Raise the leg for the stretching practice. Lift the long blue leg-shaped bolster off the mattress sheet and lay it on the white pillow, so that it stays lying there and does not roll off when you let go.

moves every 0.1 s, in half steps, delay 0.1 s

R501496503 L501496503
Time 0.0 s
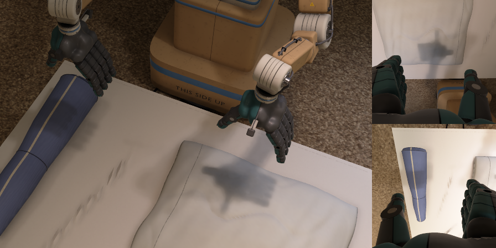C556 R432803503499600500592501462156t500404681i543593684m514593684r486593684l457593684e450763579 L564802447500600501408500539156t500597680i543407683m514407683r486407683l457407683e606762513

Rt500497499i500503499m500503499r500503499l500503499
Rt500490494i500510495m500510495r500510495l500510495
Rt500481487i500520488m500520488r500520488l500520488
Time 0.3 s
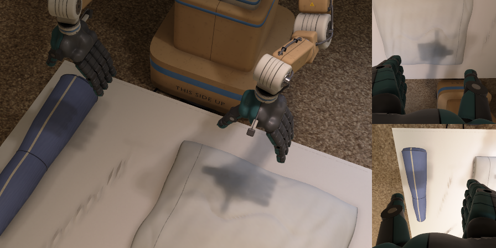C556 R432803503499600500592501462156t500401679i543596682m514596682r486596682l457596682e450763579 L564802447500600501408500539156t500597680i543407683m514407683r486407683l457407683e606762513

Rt500481486i500519488m500519488r500519488l500519488
Rt500479484i500519487m500519487r500519487l500519487
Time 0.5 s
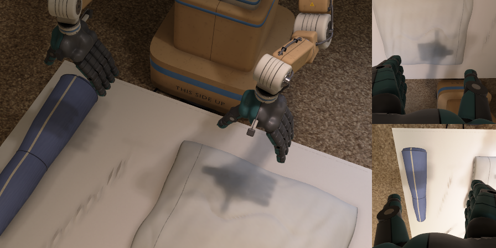C556 R432803503499600500592501462156t500391672i543609674m514609674r486609674l457609674e450763579 L564802447500600501408500539156t500597680i543407683m514407683r486407683l457407683e606762513

Ri500512491m500512491r500512491l500512491
hold
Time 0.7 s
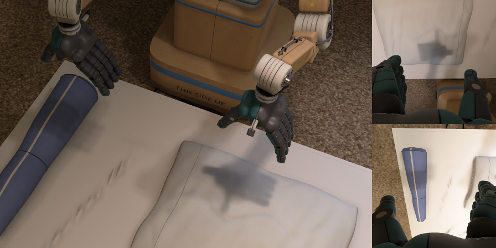C556 R432803503499600500592501462156t500381665i543618668m514618668r486618668l457618668e450763579 L564802447500600501408500539156t500597680i543407683m514407683r486407683l457407683e606762513

hold
hold
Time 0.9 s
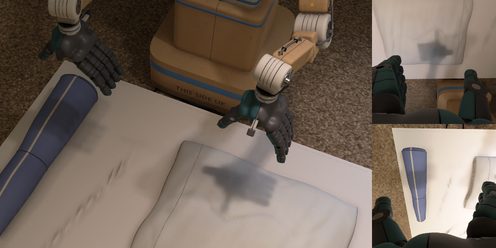C556 R432803503499600500592501462156t500377662i543621666m514621666r486621666l457621666e450763579 L564802447500600501408500539156t500597680i543407683m514407683r486407683l457407683e606762513

hold
R495502513497500501500 L511496505496500500500
R487506527495500502500 L527496507492500499500
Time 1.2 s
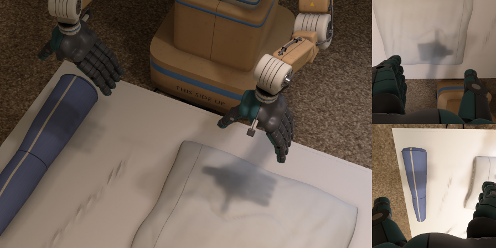C556 R432803503499600500592501462156t500377661i543621666m514621666r486621666l457621666e450763580 L564802447500600500408500539156t500597680i543407683m514407683r486407683l457407683e607763514

R479512546490500504500 L550498514488500497500
R471516561485500505500 L569496517482502497500
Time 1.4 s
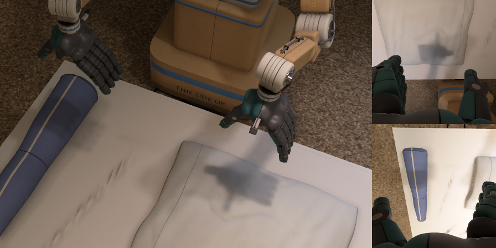C556 R430804506498600498592501462156t500377661i543621666m514621666r486621666l457621666e448765587 L568802448500600497408502539156t500597680i543407683m514407683r486407683l457407683e612764516

R464524578483500506500 L586498522477502497500
R459526585480500507500 L594498523476502496500
